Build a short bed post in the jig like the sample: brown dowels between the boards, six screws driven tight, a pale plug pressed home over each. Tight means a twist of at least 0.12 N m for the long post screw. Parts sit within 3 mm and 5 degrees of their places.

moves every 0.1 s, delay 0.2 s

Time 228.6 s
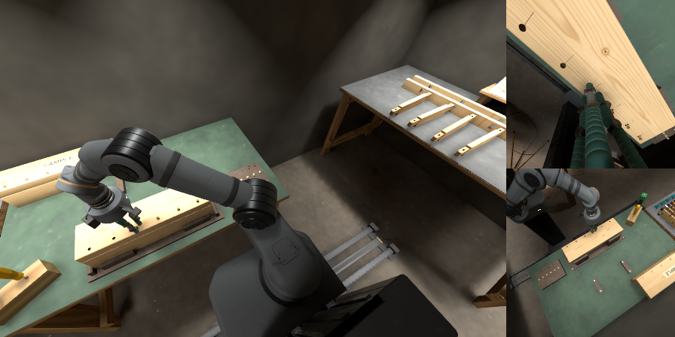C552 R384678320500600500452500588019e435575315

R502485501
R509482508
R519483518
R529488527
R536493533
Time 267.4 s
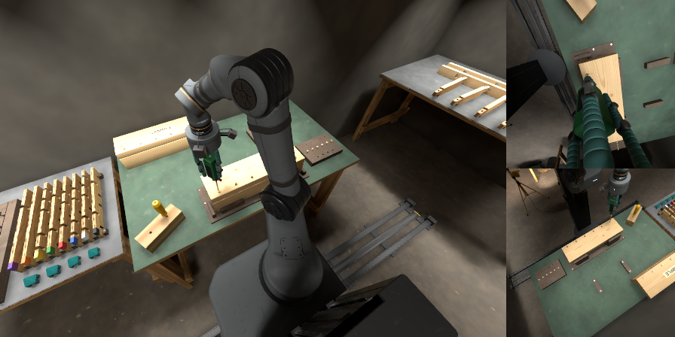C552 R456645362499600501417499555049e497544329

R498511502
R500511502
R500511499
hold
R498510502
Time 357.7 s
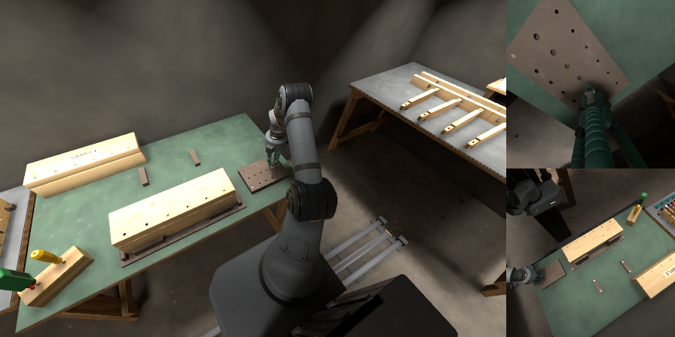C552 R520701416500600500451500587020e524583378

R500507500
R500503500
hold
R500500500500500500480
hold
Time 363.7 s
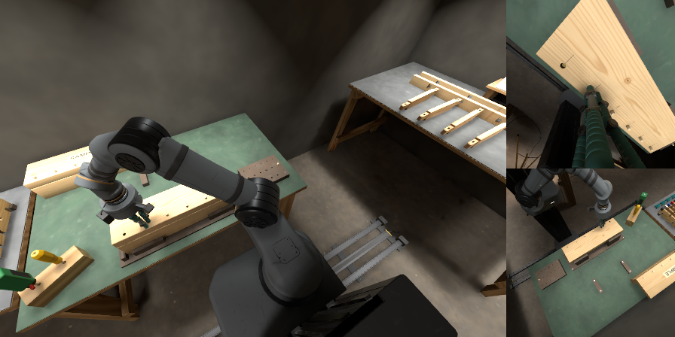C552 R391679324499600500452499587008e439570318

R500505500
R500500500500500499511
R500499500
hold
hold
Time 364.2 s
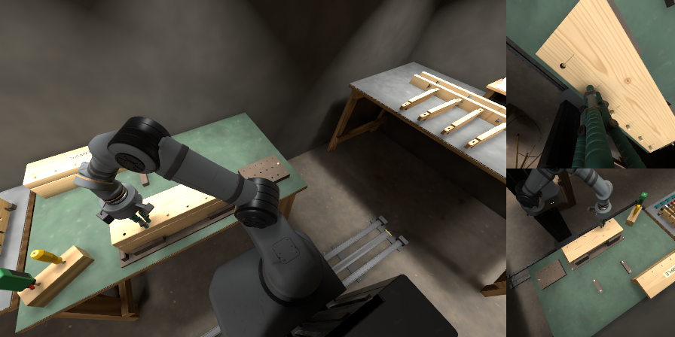C552 R392678324499600500452499588012e440570317

R500499500
hold
hold
hold
R500491499
R502482501
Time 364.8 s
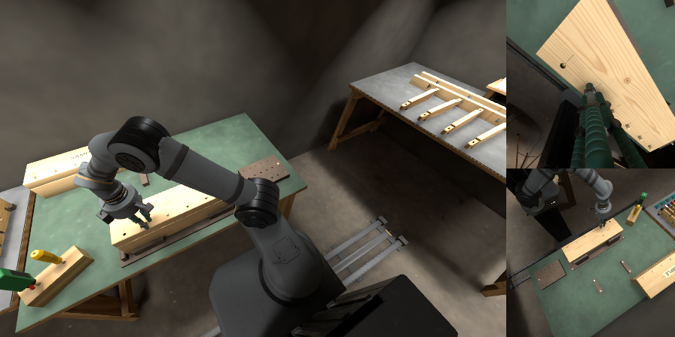C552 R392678324500600500452500587019e440570317

R513481509
R525486518
R535490526
R541493530
R543496530
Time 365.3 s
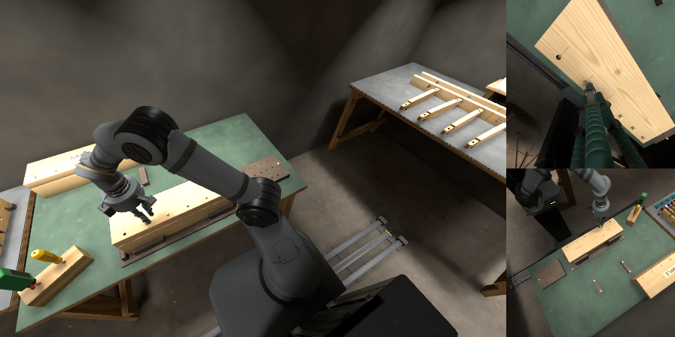C552 R398671328499600501452499587019e446564319

R544498530
R543499531
R543500531
R544501530
R544501530
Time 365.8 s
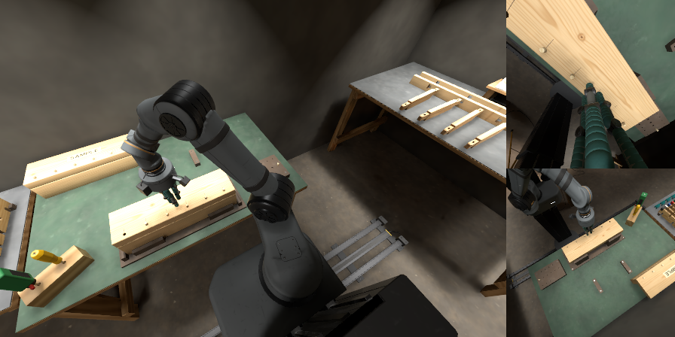C552 R421669344499600500452499587019e464557329

R544501531
R543502531
R543503530
R543503530
R543504531
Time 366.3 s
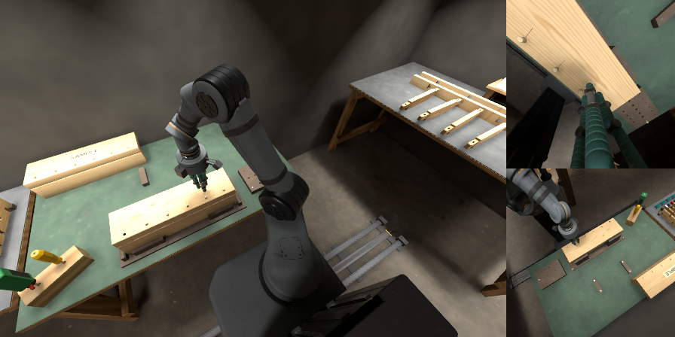C552 R445669361499600500452499587019e480554338

R543504531
R543505531
R543506531
R543507530
R542507530
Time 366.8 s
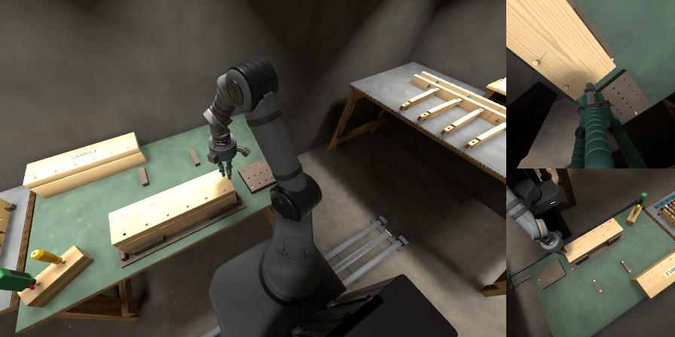C552 R469671378499600500452499587019e495555347

R542507530500500500500
R543509530
R543511530
R542511530
R541513530
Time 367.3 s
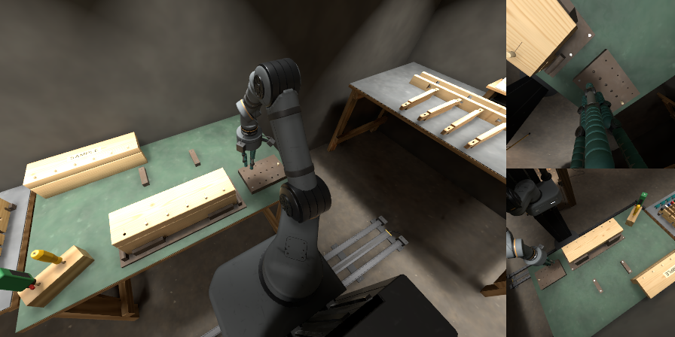C552 R492676395499600500451500587019e509560358

R541515530
R541518529
R539522528
R535528525
R529532521
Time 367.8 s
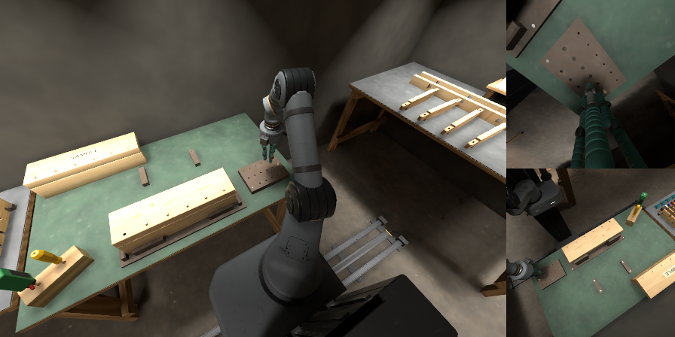C552 R515684412499600500451500587019e522570370

R518531513
R507525505
R500514501
hold
hold
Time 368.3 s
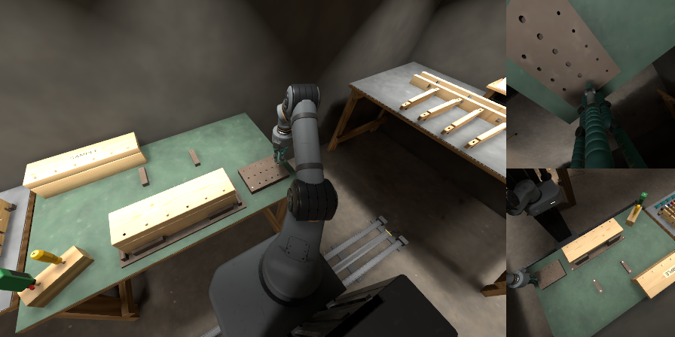C552 R528699421499600499451500587019e530585378

hold
R499502500
R498505500
R498508500
R499510500
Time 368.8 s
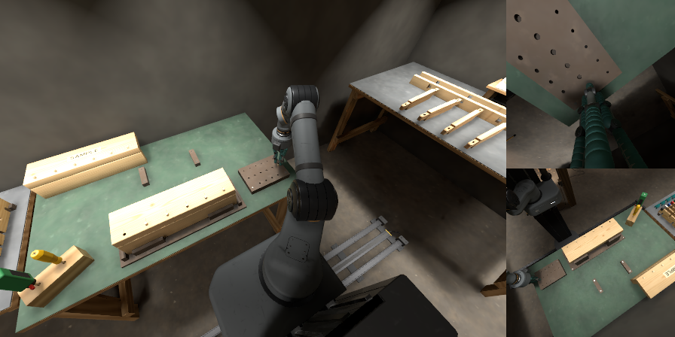C552 R528700421500600500452499587019e529585379

R500508500
R500505500
hold
hold
R500500500500500500480
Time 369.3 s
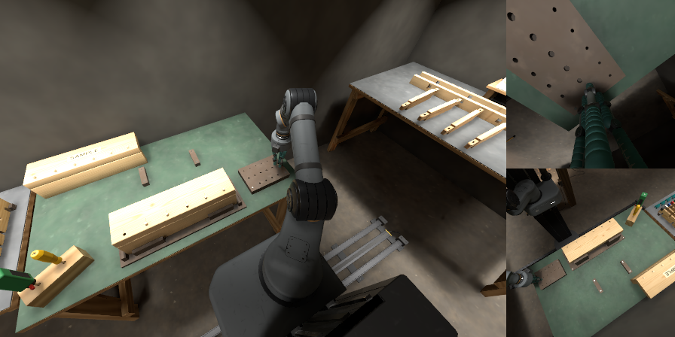C552 R528705421500600500452500587019e529588380

R500500500
hold
hold
hold
hold
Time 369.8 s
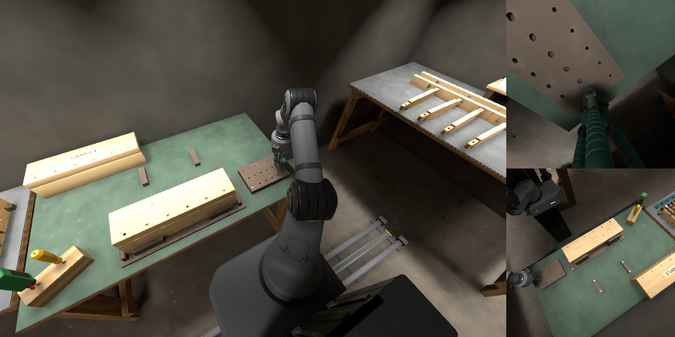C552 R528705421500600500452500587009e529588380

hold
hold
hold
hold
R500489501
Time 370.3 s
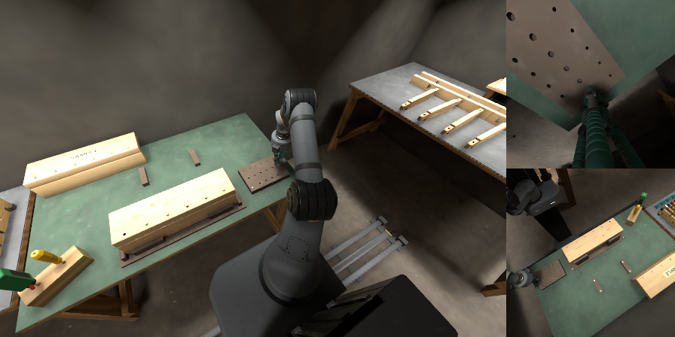C552 R528705421500600500452500587008e529588380

R499478500
R492469495
R484466488
R473467481e486471481
R465471475e481472479
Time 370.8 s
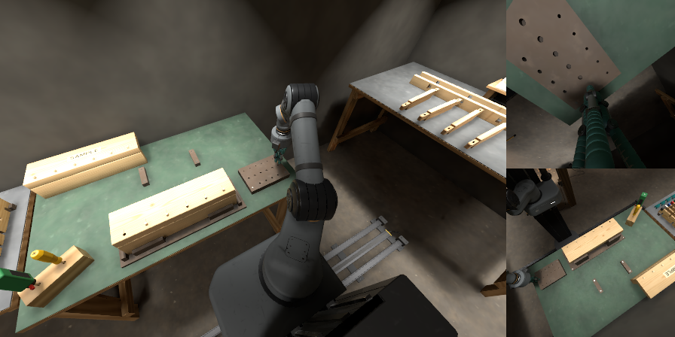C552 R526696420499600501452499587008e528582377

R460476472e477475479
R457480471
R456483470
R456485469
R456487469
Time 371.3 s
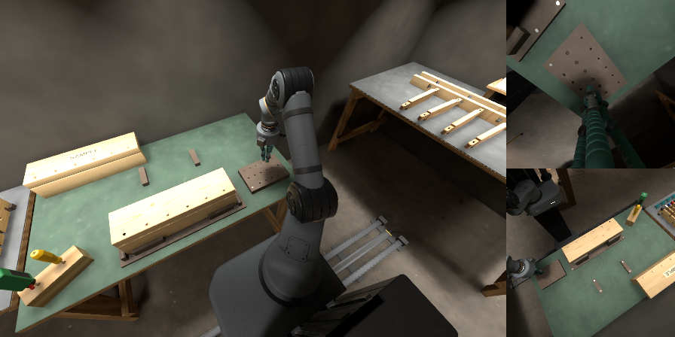C552 R507681407500600501452499587008e518566365

R456488470499500500500
R455489469
R455490469
R456491469
R455491469
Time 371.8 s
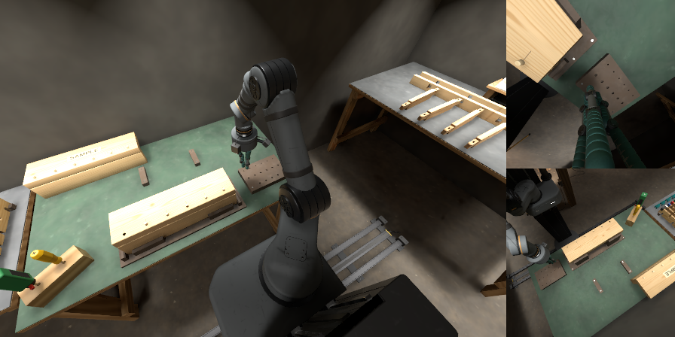C552 R483674390500600501452499588008e503557354

R455492469
R455493470
R455494470
R455494469
R455494469
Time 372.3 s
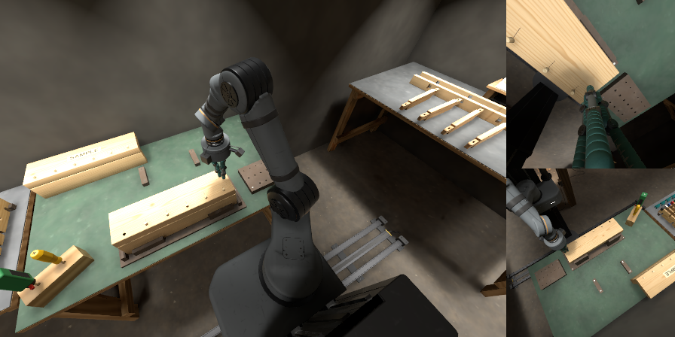C552 R459669373500600500452500588008e489554344

R455495469500500500500
R455496470
R454496469
R454496469
R455497469
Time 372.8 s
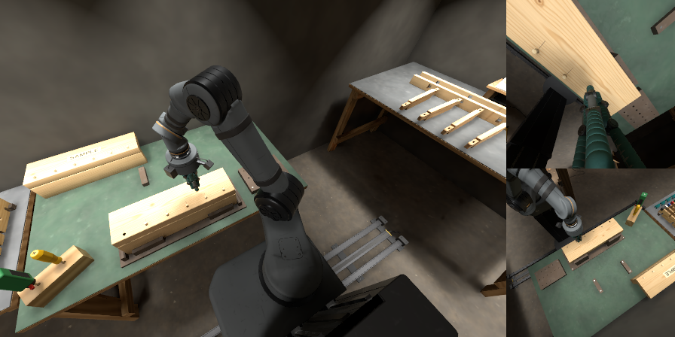C552 R434666356500600500452500588008e473554334

R455497469
R455498470
R454499470
R454499469
R455500469
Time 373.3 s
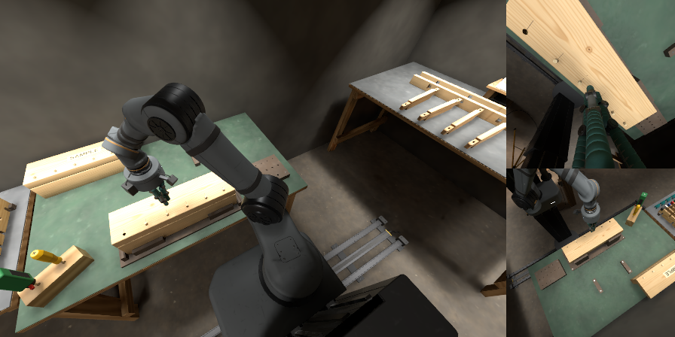C552 R409664338500600500452500588008e456558325

R455501468
R455503469
R457506471
R468510479
R481512488
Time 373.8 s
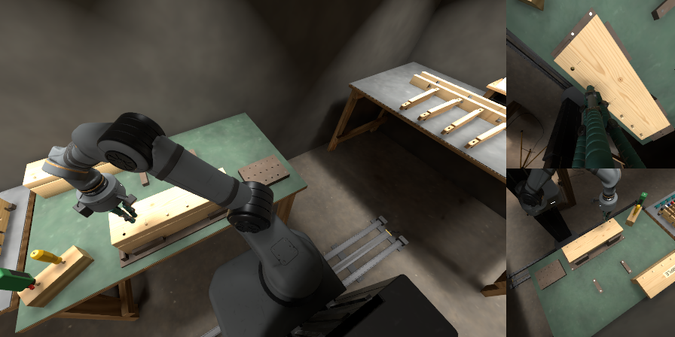C552 R384664321501600500452500588008e437567314

R493508496
R499503500
hold
hold
R500511499e500507502
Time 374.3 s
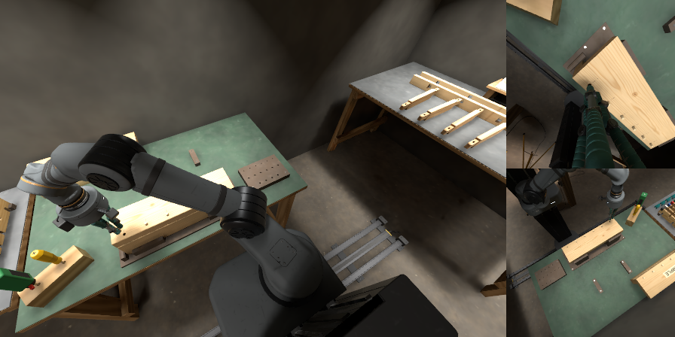C552 R374669314500600500452500587008e429574309

R501520498
R501519499
R500513500
R500511500
R501512500
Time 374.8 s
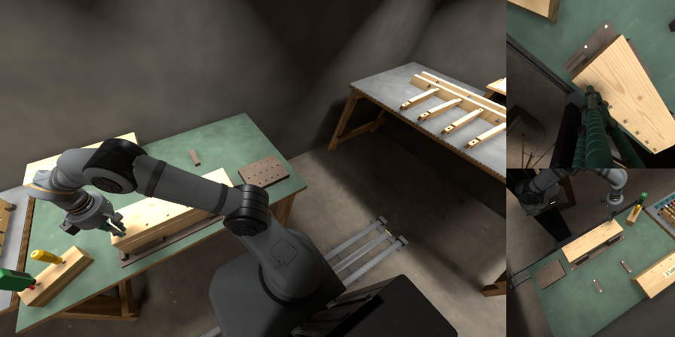C552 R374675314500600500452500588008e428577309

R501515500
R501516500
hold
hold
hold
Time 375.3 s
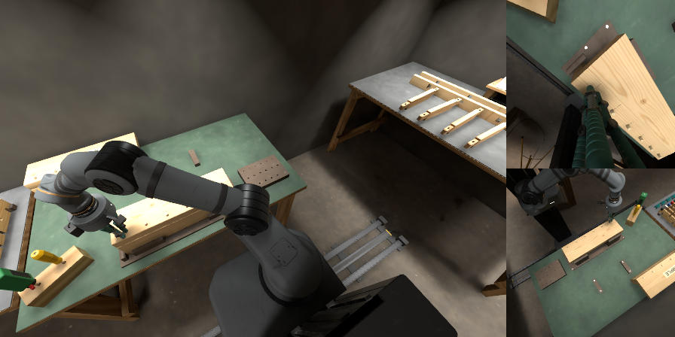C552 R373679314498600500452499587008e426579310

R500505500
R500500500500500499512
R500499500
hold
hold
hold
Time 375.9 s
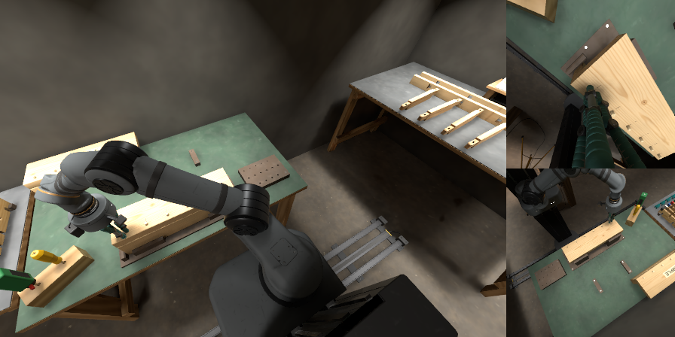C552 R375679314499600500452500588012e428579310

hold
R500491500
R500481500500500500540
R501474499500500500540
R502471497500500500540
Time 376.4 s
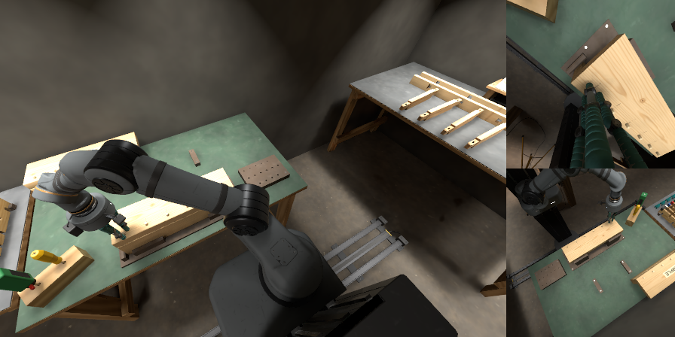C552 R375676314499600500452500588020e428578310

R502466496500500499540
R502461495500500499537
R502460495
R503463495
R502472496
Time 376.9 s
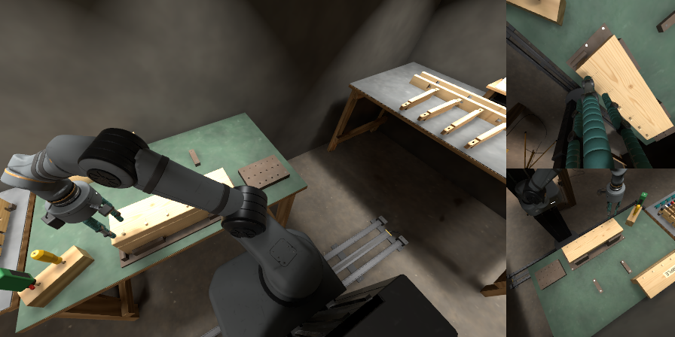C552 R376657312499600500452500588054e432569308

R501481497
R500492499
R500498500
hold
hold
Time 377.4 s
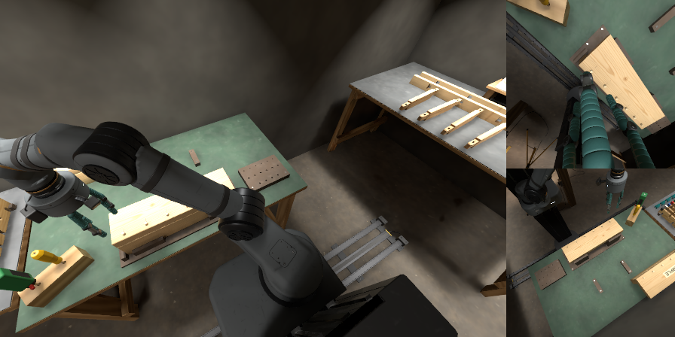C552 R376646311500600500452500588069e435564306

R500500500
hold
hold
hold
hold
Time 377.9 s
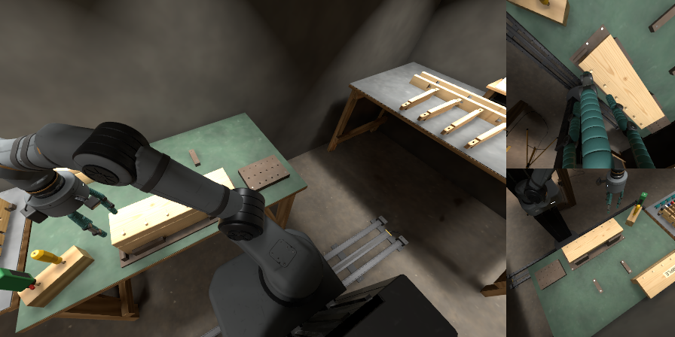C552 R376646311500600500452500588069e434564306

hold
